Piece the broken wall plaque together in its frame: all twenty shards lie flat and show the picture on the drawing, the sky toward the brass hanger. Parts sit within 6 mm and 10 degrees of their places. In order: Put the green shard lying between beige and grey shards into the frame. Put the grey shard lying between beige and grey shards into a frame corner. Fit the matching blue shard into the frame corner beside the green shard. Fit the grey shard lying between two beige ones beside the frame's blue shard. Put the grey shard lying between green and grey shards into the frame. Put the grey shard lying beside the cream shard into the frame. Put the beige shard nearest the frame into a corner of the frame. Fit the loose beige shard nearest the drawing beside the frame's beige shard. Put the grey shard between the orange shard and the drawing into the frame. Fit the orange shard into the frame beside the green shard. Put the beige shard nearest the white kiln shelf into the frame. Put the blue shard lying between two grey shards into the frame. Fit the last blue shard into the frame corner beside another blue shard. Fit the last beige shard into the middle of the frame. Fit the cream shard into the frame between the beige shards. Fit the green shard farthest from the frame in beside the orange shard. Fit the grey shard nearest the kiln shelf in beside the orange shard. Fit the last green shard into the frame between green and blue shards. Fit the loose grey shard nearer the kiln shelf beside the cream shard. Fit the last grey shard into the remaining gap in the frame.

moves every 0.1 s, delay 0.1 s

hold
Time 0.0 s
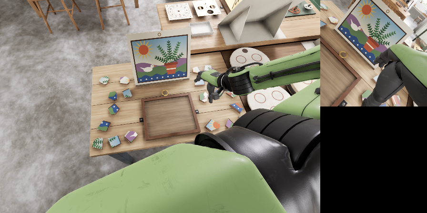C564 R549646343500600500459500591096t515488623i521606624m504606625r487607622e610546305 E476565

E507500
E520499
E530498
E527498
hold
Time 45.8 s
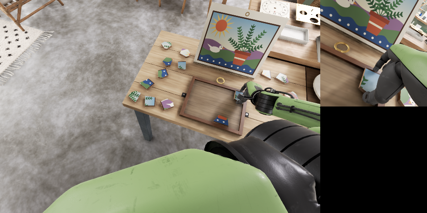C563 R597661345493599515541490591034t515514625i515581626m507545563r490543555e621571265 E483564

Rt500497500i500503500
hold
Rt500497500i500501500m500499503r500499503
Rm500499507r500499505
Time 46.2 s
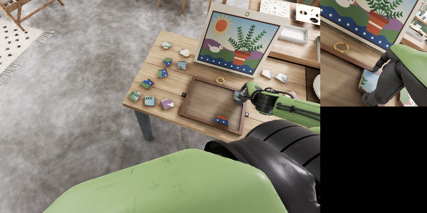C563 R597661345493599515541490591038t515511625i515584626m507545563r490543555e621571266 E483564

Rm500498507r500499506
Rm500500506r500499505
Rm500500504r500499505
Rm500501503r500499504
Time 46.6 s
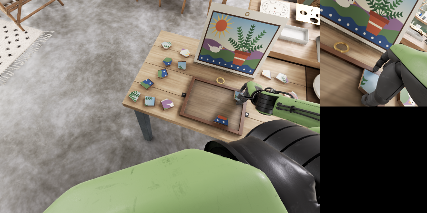C563 R597661345493599515541490591039t515510625i515584626m507543571r490541562e621571266 E483564

Rr500499503
Rm500500501
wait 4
R500498500
R500495500
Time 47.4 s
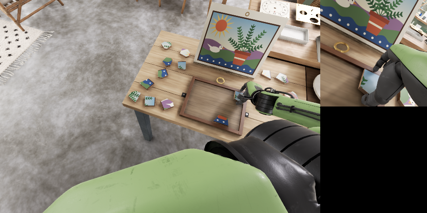C563 R597661345493599514541490591039t515510625i515584626m507544574r490540566e621571266 E483564

R500492500499500500500
R500492501499500499500i500501500
R500493504499497498500
R500494507499493497500
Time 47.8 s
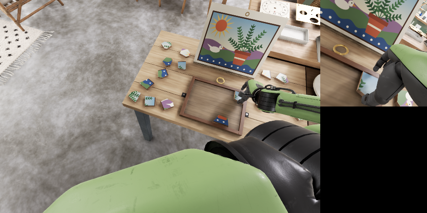C563 R597658346494599513541490591039t515510625i515584626m507544574r490540566e622565270 E483564

R502494512498486495500
R503495515498480493500
R506497515498474491500
R508499513497470490500
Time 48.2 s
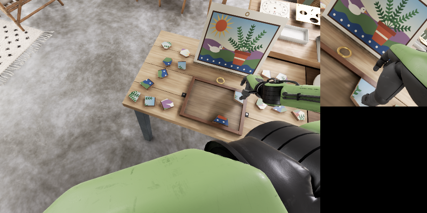C563 R599656351501600510513490599040t515510625i515585626m507544574r490540566e621558277 E483564

R510500508497468490500
R512501504497468490500
R514502500498467491500
R515502497498467492500
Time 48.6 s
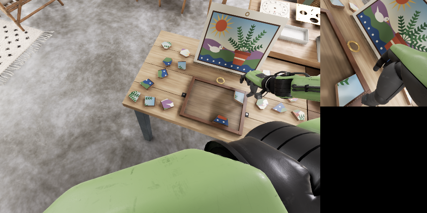C563 R604657354511599508466496594040t515510625i515585626m507544574r490540566e621554281 E483564

R516501493499468493500
R517501490501470494500
R516500489503474495500
R513500489503479497500
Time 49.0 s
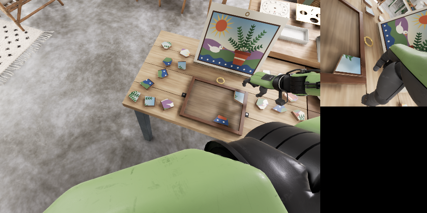C563 R610657351515598514432500573040t515510625i515585626m507544574r490540566e620553282 E483564

R509500492503485498500
R506501495502491499500
R502501498501496500500
hold
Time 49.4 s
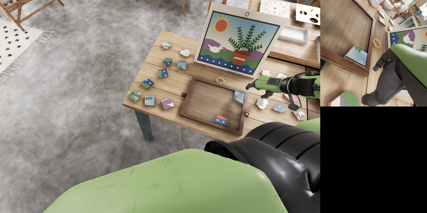C563 R614657348514597521419499559040t515510625i515585626m507544574r490540566e621555280 E483564

hold
R500499500
hold
R500500500 B500500503
B500500511
B500500523
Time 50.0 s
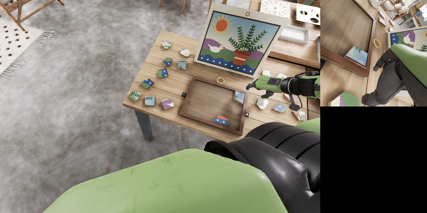C563 R614657348514597521419499559040t515510625i515585626m507544574r490540566e621555280 E483564

B500500535
R498499501 B500500546
B500500555
B500500564
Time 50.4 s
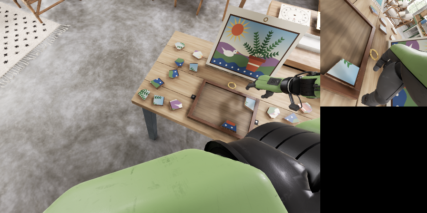C563 R614657348514597521419499559040t515510625i515585626m507544574r490540566e622555278 E483564

R499500500 B500500571
B500500577
R499499501 B500500580
B500500581
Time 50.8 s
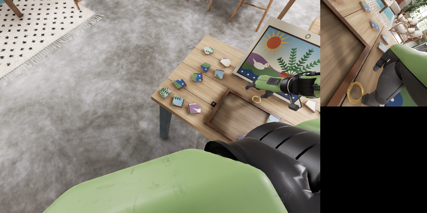C563 R613657348514597521419499559040t515510625i515585626m507544574r490540566e621555280 E483564

R499499500 B500500580
B500500579
B500500575
B500500569
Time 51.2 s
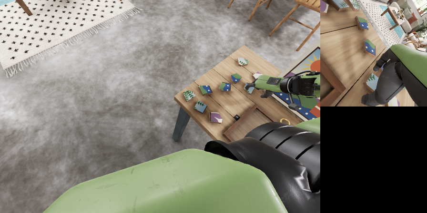C563 R613657349514597521419499559040t515510625i515585626m507544574r490540566e622555277 E483564

R500500499 B500500562
B500500553
B500500542
R501500499 B500500531
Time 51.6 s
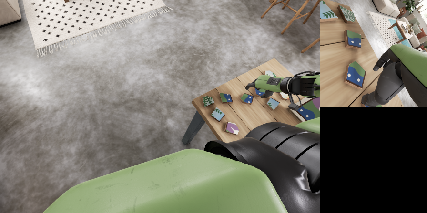C563 R614657348514597521419499559040t515510625i515585626m507544574r490540566e622555279 E483564

B500500519
R501500499
R501500499
hold
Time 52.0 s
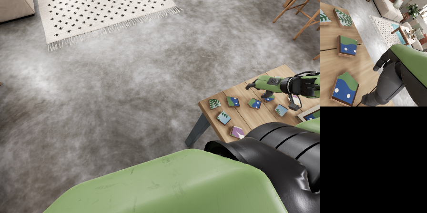C563 R614657348514597521419499559040t515510625i515585626m507544574r490540566e621555280 E483564

hold
hold
R500500499
R501502494499500501500
R501505488498500502500
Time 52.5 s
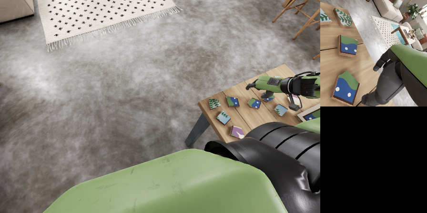C563 R614657348514597521419499559040t515510625i515585626m507544574r490540566e621555280 E483564

R502509480497500503500
R503511476496500504500
R502510481
R501509489499501500500
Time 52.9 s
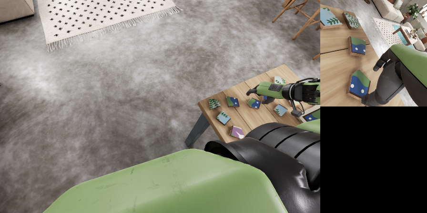C563 R615661341510598517419498559040t515510625i515585626m507544574r490540566e621557277 E483564

R499507496501502498500
R499506498502502497500t500503500i500496500
R499504500502502498500
R500503500502501498500t500503500i500496500
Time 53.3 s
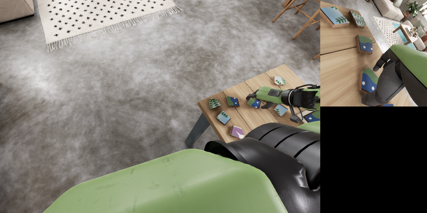C563 R615664338512598518421499561037t515511625i515583626m507544574r490540566e622559274 E483564

R500502500t500503500i500495500
Rt500503500i500495500
Rt500503500i500495500
Rt500500499i500499500
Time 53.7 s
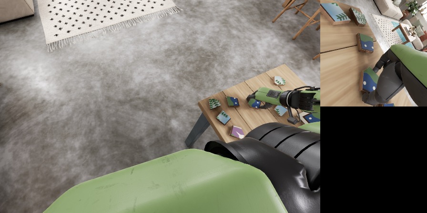C563 R615665338514597519421499561032t515513625i515578626m507544574r490540566e622560273 E483564

Rt500504499i500495499r500500499
Rt501509499i501491499m500500497r500500497
Rt501512499i501489498
Rm500500497r500500497
Rt500513498i501488498m500500497r500500497
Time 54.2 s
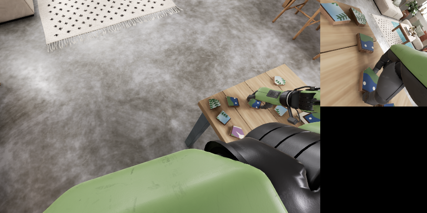C563 R615665338514597519421499561031t515514624i515577625m507544572r490540563e622560273 E483564

R500497500499499501500t500513499m500500497
R500494500498498503500m500500497r500500497
R500492501497498504500m500500497r500500497
R499491502497498503500
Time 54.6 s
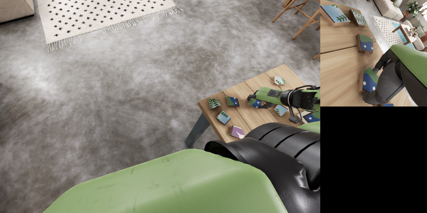C563 R615664338511598518420498560031t515515624i515576625m507544568r490540560e622559274 E483564

R495491508m500500497r500501498
R489493515501500499500
R481493524504503497500
R476493528506507495500m500501498r500501499
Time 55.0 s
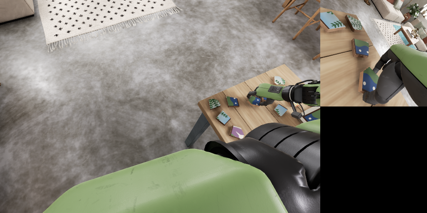C563 R613661341509598516419498559031t515515625i515576625m507544565r490541557e621557278 E483564

R471493526507511495500
R469493520508515496500
R469495512507519498500r499501499
R471497504506521500500
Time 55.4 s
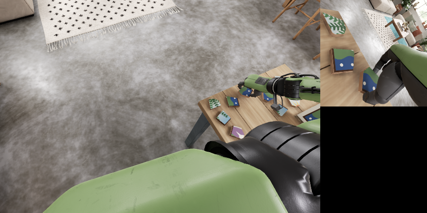C563 R602658351518596523429497570031t515515625i515576625m507545563r490542556e621557278 E483564

R474500496505523502500
R476501491504525503500
R477501486503526504500
R477501482502527505500
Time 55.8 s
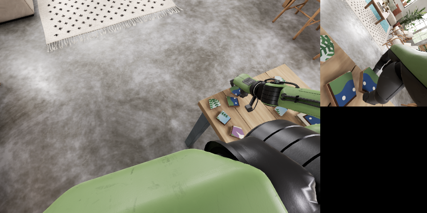C563 R591657351524594522455490589031t515515625i515576625m507545563r489543556e621567270 E483564

R478502479500528505500
R480502478498529505500
R481501476496529505500
R482499474494527504500
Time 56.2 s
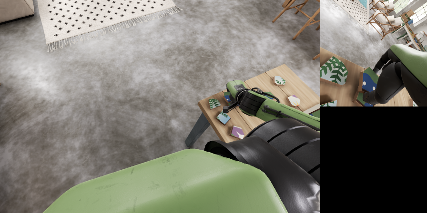C563 R582658342524596512495488599031t515515625i515576625m507545563r489543556e615586258 E483564

R483498473493526503500
R486497474492524502500
R490496477492519501500
R494496482493514500500
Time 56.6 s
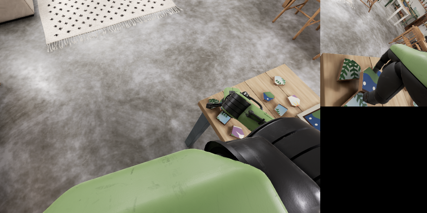C563 R574657330519598493536500593031t515515625i515576625m507545563r489543556e602604251 E483564

R496496487494511499500
R497496490495508499500
R498498494
R500499498499501500500
